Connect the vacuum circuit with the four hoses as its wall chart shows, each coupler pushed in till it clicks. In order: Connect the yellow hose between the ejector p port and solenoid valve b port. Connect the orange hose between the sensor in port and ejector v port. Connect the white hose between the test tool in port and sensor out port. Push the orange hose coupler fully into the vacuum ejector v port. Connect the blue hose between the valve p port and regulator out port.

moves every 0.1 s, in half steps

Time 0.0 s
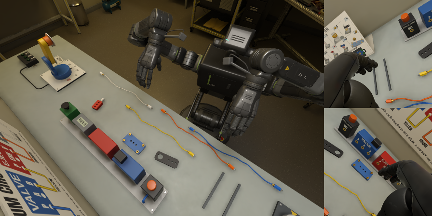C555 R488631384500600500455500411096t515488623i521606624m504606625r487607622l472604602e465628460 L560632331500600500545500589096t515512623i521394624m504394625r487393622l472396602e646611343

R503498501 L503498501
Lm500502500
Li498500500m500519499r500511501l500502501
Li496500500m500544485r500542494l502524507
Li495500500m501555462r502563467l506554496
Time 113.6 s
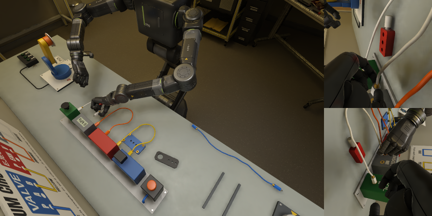C555 R377674412456570444578500437016t517525607i517568608m506543574r490540566l479539560e370631527 L408689371452570447574500433002t517465606i518440608m506455563r490456556l478458551e523631382

L475500474i503518489r500500499e466490504
R503498501 L488496481498500501500t502484490i503516490l501499499e480492501
Re498494496 Lt502488493i502512493m500500499
Lt502490494i501511494
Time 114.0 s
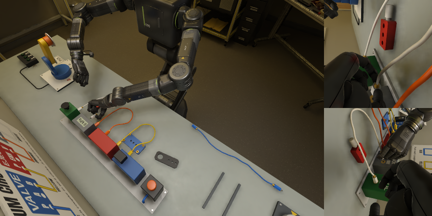C555 R377675412455571445577500437016t517525607i517568608m506543574r490540566l479539560e370631529 L405690368452569447574500433002t516464606i520440608m506455562r490457556l478458550e519629383

hold
hold
hold
hold
R502498499
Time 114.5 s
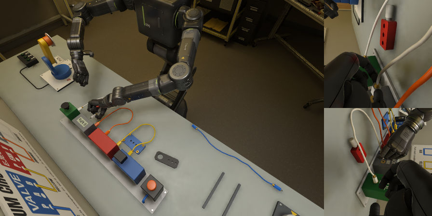C555 R377674412455571445577500437016t517525607i517568608m506543574r490540566l479539560e370630529 L405689368451569447574500433002t517465606i520440608m506455562r490457555l478458550e519629383

hold
hold
hold
L499498498502490499500
L495498494502480499500
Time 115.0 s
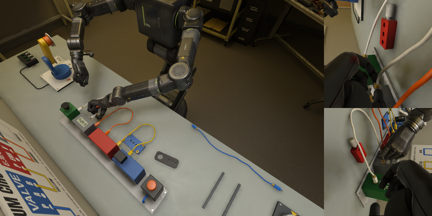C555 R377674412455571445577500437016t517525607i517568608m506543574r490540566l479539560e370630529 L405690367454570445576500435002t517465606i520440608m506455562r490457555l478458550e518629383

L492496493500482500500
L496498493
L497496490
L497496490
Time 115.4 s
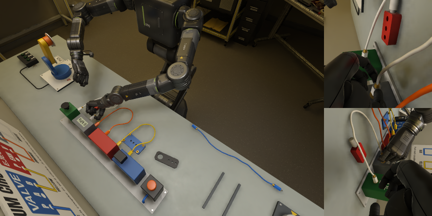C555 R377674412455571445577500437016t517525607i517568608m506543574r490540566l479539560e370630529 L404689365457570442580500440002t517465606i520440608m506455562r490457555l478458550e517629383

L496496493496500502500t503489494m500500501l500501501
L499496494494500505500
L501496493492500506500t503488494i501512493
L502494490492500506500t502486492i501514492
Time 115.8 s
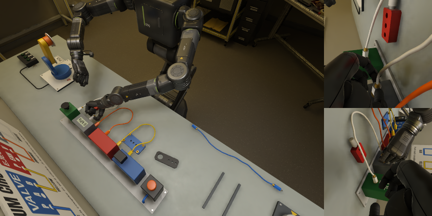C555 R377674412455571445577500437016t517525607i517568608m506543574r490540566l479539560e370630529 L403689365455567441580500440002t518465606i520440608m506455563r490457555l478459551e517631384

L501496488494500505500t502483490i501516490
L500496487t502481489i501518489
Lt503479487i502520487
Lt503477485i503522485
